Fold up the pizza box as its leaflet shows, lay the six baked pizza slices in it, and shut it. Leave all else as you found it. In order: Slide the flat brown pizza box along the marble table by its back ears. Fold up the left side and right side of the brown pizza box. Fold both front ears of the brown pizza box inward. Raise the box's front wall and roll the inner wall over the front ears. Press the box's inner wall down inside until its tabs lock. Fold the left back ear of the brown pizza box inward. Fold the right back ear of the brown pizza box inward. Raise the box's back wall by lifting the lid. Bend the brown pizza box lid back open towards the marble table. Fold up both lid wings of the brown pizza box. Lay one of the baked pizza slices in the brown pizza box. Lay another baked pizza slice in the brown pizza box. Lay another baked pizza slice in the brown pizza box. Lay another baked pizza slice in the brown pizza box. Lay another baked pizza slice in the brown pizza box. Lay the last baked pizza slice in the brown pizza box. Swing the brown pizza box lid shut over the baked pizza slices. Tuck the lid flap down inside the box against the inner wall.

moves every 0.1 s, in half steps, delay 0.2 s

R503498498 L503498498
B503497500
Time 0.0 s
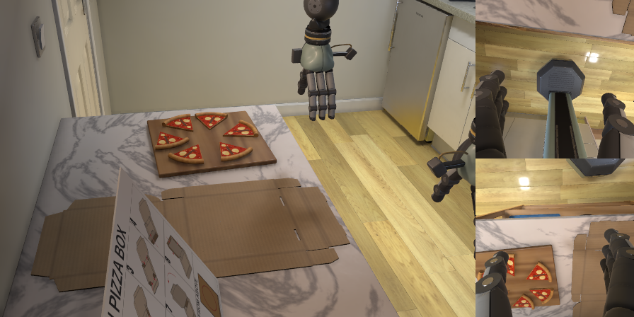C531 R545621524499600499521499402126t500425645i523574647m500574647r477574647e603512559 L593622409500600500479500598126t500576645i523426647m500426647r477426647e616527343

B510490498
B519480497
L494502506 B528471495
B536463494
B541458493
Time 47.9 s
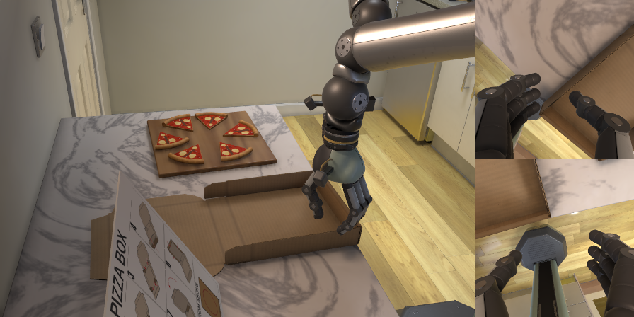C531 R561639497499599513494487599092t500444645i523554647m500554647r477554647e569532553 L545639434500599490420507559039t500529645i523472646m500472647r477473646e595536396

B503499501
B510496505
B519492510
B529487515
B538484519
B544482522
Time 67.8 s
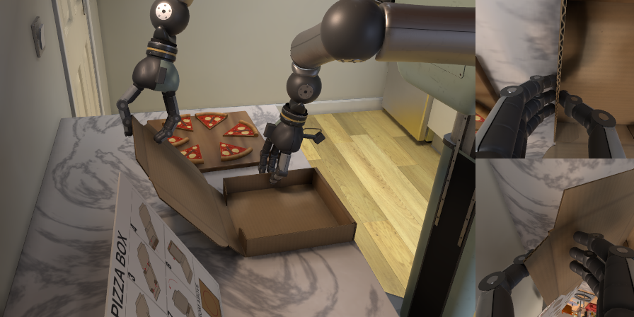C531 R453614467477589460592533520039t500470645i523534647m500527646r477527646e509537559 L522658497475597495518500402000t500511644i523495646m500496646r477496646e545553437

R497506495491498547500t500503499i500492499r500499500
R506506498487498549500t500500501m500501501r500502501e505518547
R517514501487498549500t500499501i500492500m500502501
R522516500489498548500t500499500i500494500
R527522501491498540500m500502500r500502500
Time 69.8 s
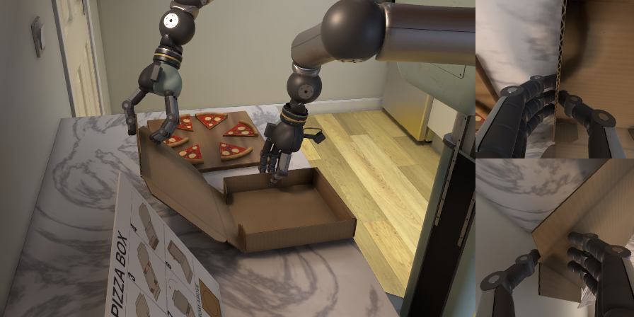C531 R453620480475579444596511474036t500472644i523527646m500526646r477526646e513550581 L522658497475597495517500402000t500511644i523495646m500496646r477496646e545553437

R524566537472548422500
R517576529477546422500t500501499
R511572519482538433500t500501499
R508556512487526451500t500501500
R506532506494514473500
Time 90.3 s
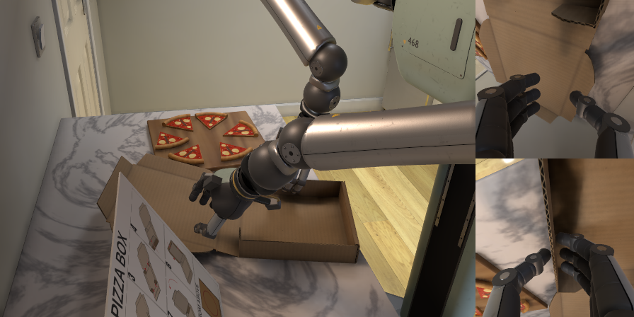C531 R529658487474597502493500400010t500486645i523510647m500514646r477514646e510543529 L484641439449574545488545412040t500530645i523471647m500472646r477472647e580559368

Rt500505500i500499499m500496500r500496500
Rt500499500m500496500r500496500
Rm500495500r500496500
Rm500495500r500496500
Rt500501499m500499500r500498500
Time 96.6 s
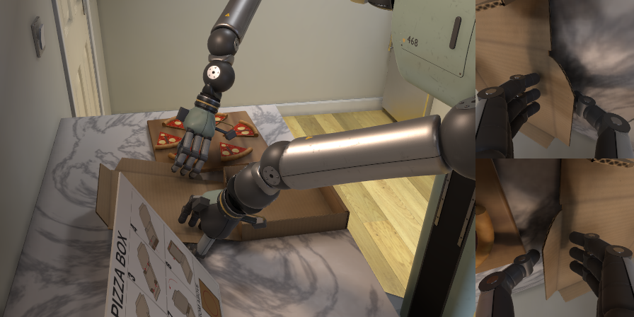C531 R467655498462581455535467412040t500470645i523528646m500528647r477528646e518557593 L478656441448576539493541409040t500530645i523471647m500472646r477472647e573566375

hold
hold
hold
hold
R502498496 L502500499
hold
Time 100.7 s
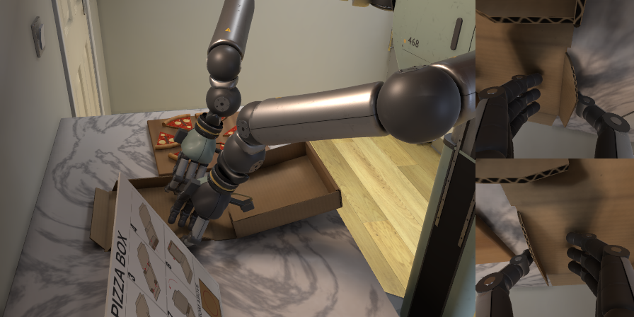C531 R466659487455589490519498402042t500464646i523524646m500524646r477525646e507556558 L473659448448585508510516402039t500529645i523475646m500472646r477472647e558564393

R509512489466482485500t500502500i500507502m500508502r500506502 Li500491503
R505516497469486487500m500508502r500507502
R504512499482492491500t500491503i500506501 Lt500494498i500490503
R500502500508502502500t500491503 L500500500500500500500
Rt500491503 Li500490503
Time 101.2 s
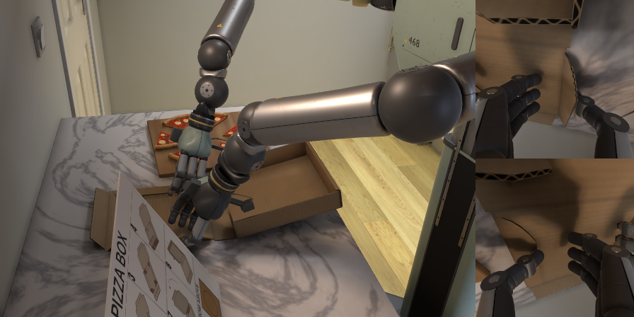C531 R467659483469587461529470409033t500476643i523526647m500527646r477526646e510561574 L473659448448585508510516402039t500529645i523474646m500472646r477472647e558564393

R501504497504502502500t500491503 Li500492502
Lt500496499i500495501
Rt500493502 Lt500497499i500496501
Li500497501
R501510504496498498500 L502502506t500498500i500498501
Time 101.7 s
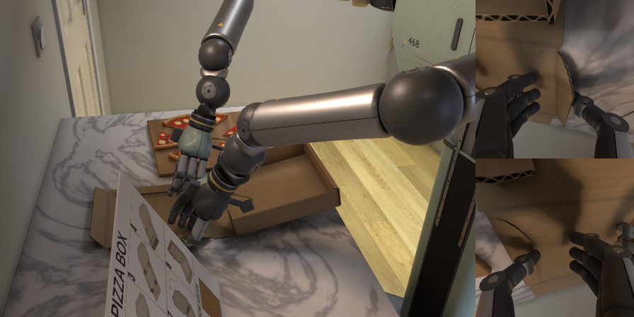C531 R467658483466588466528475407039t500471645i523528647m500528647r477528647e509560572 L473659447448585509510516402037t500527644i523468648m500472646r477472647e558564393

R503522505483494492500 L505510511497502499500t500499500i500499500
R503532508473490489500 L508516516496502501500i500499500
R503536505481492489500 Lt500498499i500499500
R504536499491494494500 L505518511t500497499i500500501
Rt500491503 L503516505498502497500i500499501
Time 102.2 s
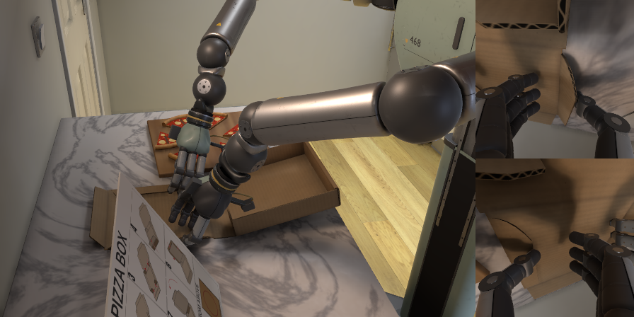C531 R466658484471585456530464412037t500473644i523528647m500528647r477528647e511562578 L473659449447584508510515402040t500530645i523470647m500472646r477472647e558564394

R507534493497498495500t500489504 Lt500494499
hold
Rt500488504 L504514507i500499501
Rt500487504 L500508514494500499500t500494499
Rt500486505 L497502524491498497500t500493499i500500502
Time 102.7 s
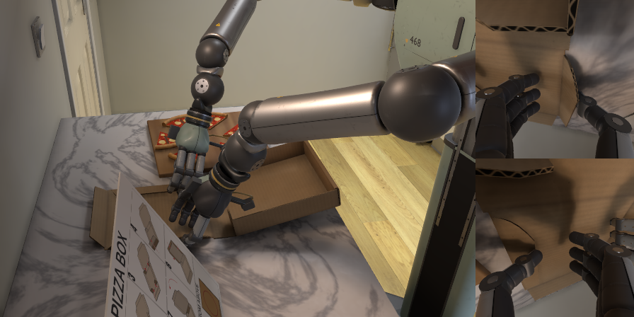C531 R466658485471585455531464412036t500474643i523528647m500528647r477528647e512562579 L473659449448585508510515402041t500531645i523471646m500472646r477472647e557565394

Rt500486505 L494498531482492495500
Rt500485505 L490496536478488496500t500492499i500497502
L488498544488494493500t500491498i500495502
L489500548504502492500t500489498i500492502
Rt500485504 L493504541522510493500
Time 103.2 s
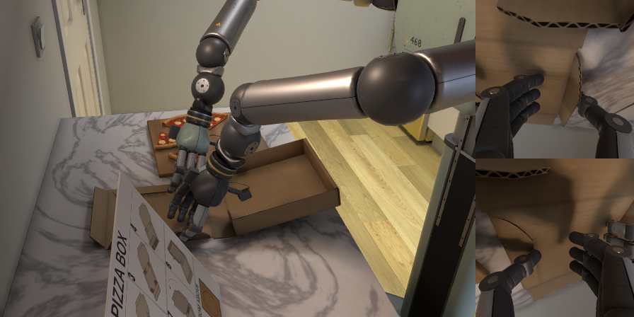C531 R466658484471585455531464412038t500472644i523528647m500528647r477528647e511562579 L472659453451587494516503401044t500534646i523476646m500472646r477472647e552564404

L497508528533516495500t500485497i500499500
L499510517535516496500t500484497i500502499e520516455
L500514514534516497500t500483497
L500522514532514498500t500482496
L499526517529514497500t500481496
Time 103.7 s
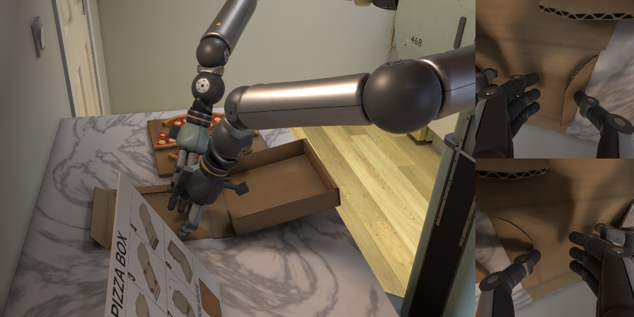C531 R467658484471585456531464412039t500471645i523528647m500528647r477528647e511562579 L472658458456588516508521403045t500535645i523471647m500472646r477472647e554565401

L499526520522510497500t500481497
hold
Rt500487503
L501516509t500499501
Rt500486503 Lt500504503
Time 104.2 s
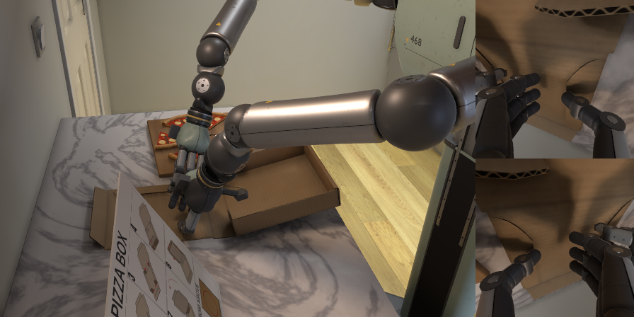C531 R466658484471585455531464412038t500472645i523528647m500528647r477528647e511562579 L471659459458585531502535406027t500517641i523472647m500472646r477472647e557569395

R504534499 L499510498t500509504
R506532501 L499512496t500512504
R505530504 L501514494t500514504
R504524507 L500508493t500517504
R499502517502500496500 L499482491496498498500t500520505
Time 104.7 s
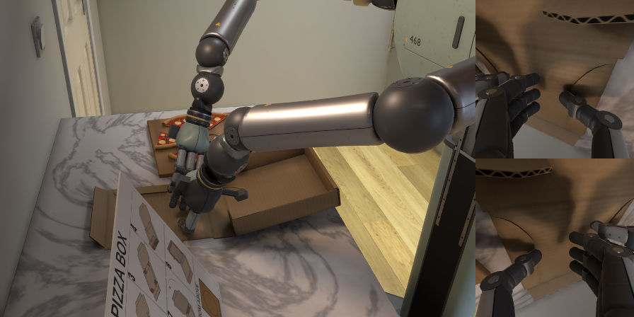C531 R466658485472585455531463412037t500473644i523528647m500528647r477528647e512562579 L471660461458585533501536407025t500515642i523472647m500472646r477472647e557570396

R494474531508502494500t500484503 L500452486491496494500t500522505
R490436538514506493500e502450506 L502420470486494490500t500522504e494474502
R493412543519508492500t500501499e499434496 L507408459483494485500t500515501e489424512
R496426548518506491500t500509498 L513428448487494484500t500501499e490414514
R495452549513504491500t500510498 L509450448489496488500t500493499
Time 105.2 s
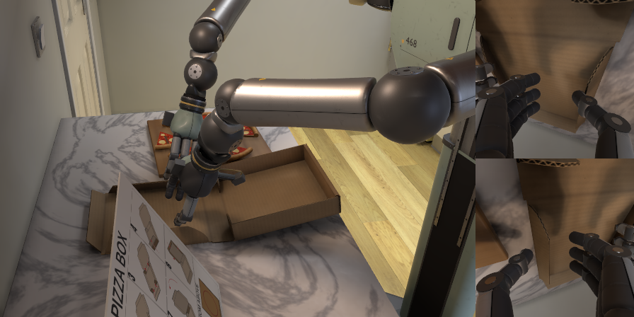C531 R464650491474589462527469409050t500459647i523528647m500528647r477528647e512557581 L471649457462589525506529405046t500536647i523472647m500472646r477472647e557565395

R496482529508502494500 L507484471494498492500t500491499
Rt500504499 L502496489
R500500500 L501500497
hold
R504496499
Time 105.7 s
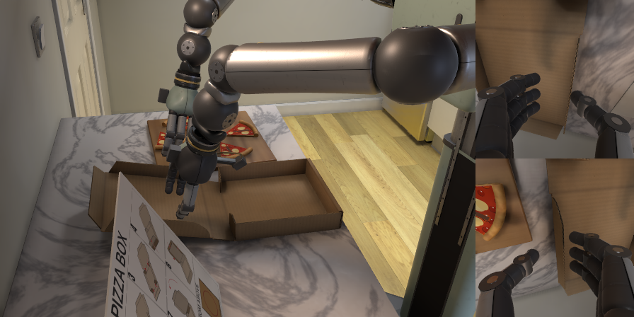C531 R463642499478593471524476406041t500469645i523528647m500528647r477528647e513547582 L472640449469593518511522403041t500531645i523472647m500472646r477472647e556552396

Ri500501500m500501500r500501500
Rt500493502i500513502m500508502r500514503
Rt500477505i500537501m500523504r500537501
Rt500466503i500554494m500533502r500554493
Rt500463498i500557482m500536498r500557481
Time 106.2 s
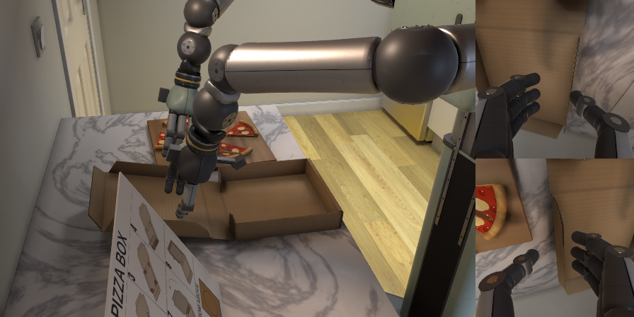C531 R463641500478593471524476406048t500467646i523536648m500533648r477536649e513547582 L472640449469593518510522403040t500530645i523472647m500472646r477472647e556552396

Ri500538482m500525496r500533487
Rt500485496r500517490
Rt500491497i500509493r500509493
Rt500496498
R502496503t500500499m500499500 L509494499
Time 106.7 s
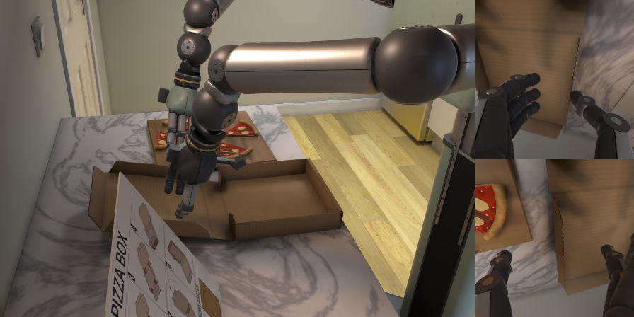C531 R463641499478593471524476406126t500428646i523599632m500573647r477597634e513547582 L472640449469593518510522403040t500530645i523472647m500472646r477472647e556552396

R500486522503494501500t500505500m500495500 L531478496500502500500
R498478537507482503500t500508500m500492500 L555462492498506501500
R503482537517456508500t500510500m500490500 L575464493497514502500
R508490526528430510500t500510499m500490499 L584478499495524503500
R508498516533418509500t500508499m500490499e487468456 L580490502493528504500
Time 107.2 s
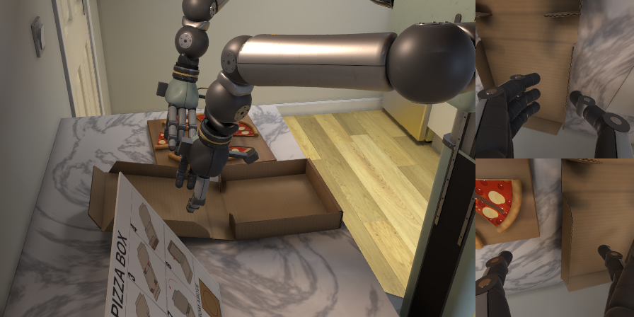C531 R462639505480594472534480408117t500432646i523603629m500566647r477602630e514546585 L480635448469593518507521403040t500530645i523472647m500472646r477472647e559549391

R508502512532416508500t500506499m500490499e488466453 L573496502493528504500
R508502512529414504500t500506500m500490500e488470450 L574496503492528503500
R507502514527412501500t500506500m500489500e488478450 L575494505492528506500
R510502515526412499500t500508500m500489496e488496457 L575494505492528506500
R509500513522414497500t500509500m500488491e488510465 L575494505493526504500e524486479
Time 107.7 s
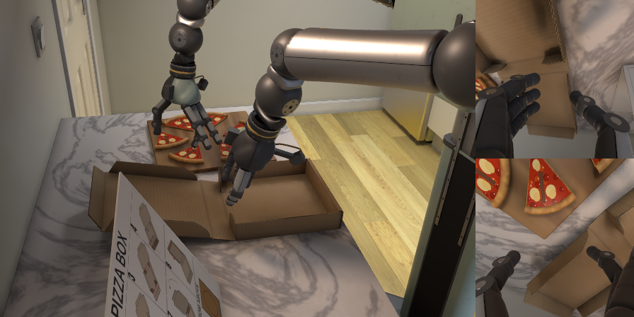C531 R464639510488598487590505458090t500443645i523603629m500550646r477602629e513538577 L501633449470593519481514403040t500530645i523472647m500472646r477472647e568545380

R509502513522414493500t500509500m500489487e488504457 L573494504492526503500
R508502512521412491500t500508497m500490489e489500455 L573494504493528504500
R508502512519412489500t500509494m500491493e490500453 L573496504493528504500
R509502513517410486500t500509491m500490497 L575496505492528506500
R507502514515412483500t500509488m500491499 L573496504493526504500
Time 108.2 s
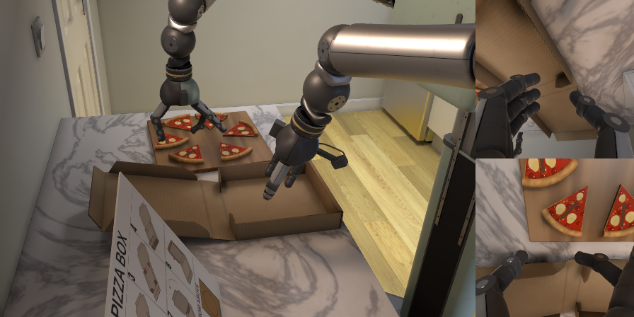C531 R466640514498600502592501539059t500454644i523603629m500531633r477602629e510537567 L521631450470593520456505410040t500530645i523472647m500472646r477472647e576542374

R507500514514418481500t500509489 L570494504493526504500
R508500512511430483500t500509493m500495500 L560494503493522504500
R506500508507446486500t500508497 L545496503495516503500
R503500505504470492500t500506499 L527498504497510499500
Rt500506500
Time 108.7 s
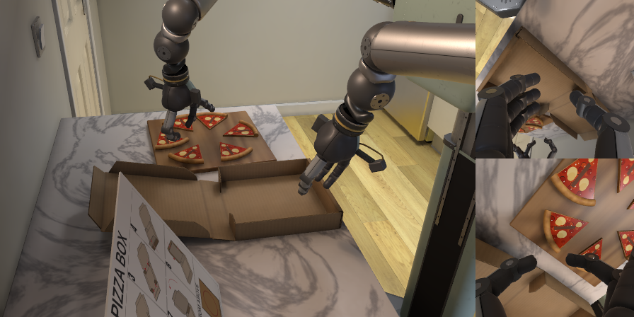C531 R467641517506598516540483590033t500470629i523603629m500521631r477602629e509534554 L538631451470593521437497423040t500530645i523472647m500472646r477472647e582540369

Rt500506501 L501498502500500500500
hold
Rt500499500m500499500
R503502501t500502498i500498501m500494497r500498501
R501518502t500502500i500499500m500500499r500501500 L501500502
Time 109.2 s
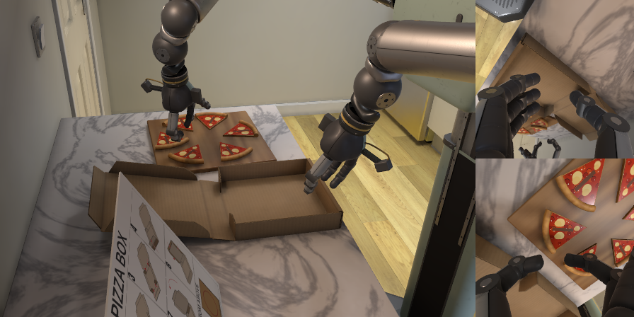C531 R467641518507598518533481592024t500477629i523603629m500519631r477602629e509534552 L540630451471593521435496425040t500530645i523472647m500472646r477472647e582540369

R499532503t500503499i500499501m500496499r500499501e491536494
R497536502t500502500i500502499m500503501r500502499e492540498
R497530502t500501500e494528492
R501516502
hold
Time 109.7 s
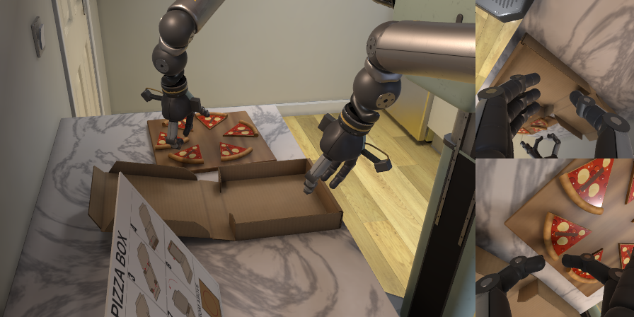C531 R467648518507598518533481592020t500479629i523603629m500517630r477602629e508539552 L540631451471593521435497424040t500530645i523472647m500472646r477472647e582540369

R503498501
hold
R503506501
R503534501
R501558502e492556491
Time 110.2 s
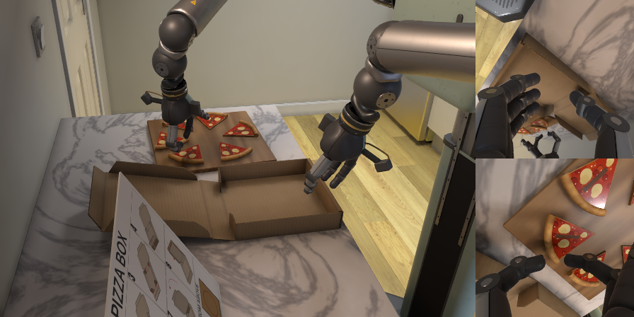C531 R467649518507598518533481592022t500479629i523602630m500519630r477603629e508540551 L540631451471593521435497424040t500530645i523472647m500472646r477472647e582540369

R501560502e493558493
R501546502
R502522499 L503498501
R504504499
hold
